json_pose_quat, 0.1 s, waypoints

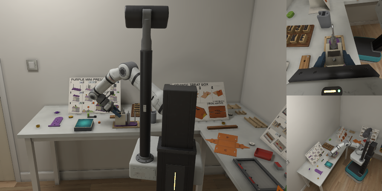R 428 406 87, 17 -71 -68, -97 -23 0, 54. Base. Camera -1060 16 711, 94 14 -30, 15 -99 1
{"arm": {"position": [0.428, 0.406, 0.087], "rotation": [0.247, 0.720, -0.569, 0.311], "gripper": 0.054}, "base": [0.000, 0.000, 0.000]}

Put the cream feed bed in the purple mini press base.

{"arm": {"position": [0.429, 0.406, 0.085], "rotation": [0.249, 0.719, -0.569, 0.311], "gripper": 0.044}}
